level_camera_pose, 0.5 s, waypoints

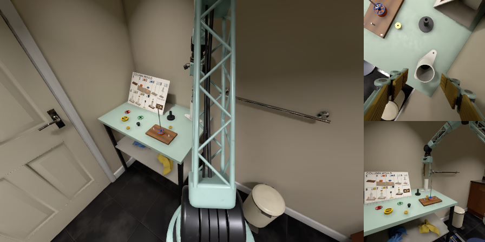R 95 509 934, -1 100 -1, 15 1 99, 84. Camera 740, 0 63 77, 100 0 0
R524627483499600499515501599084

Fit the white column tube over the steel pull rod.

R524649483500600500515500599084
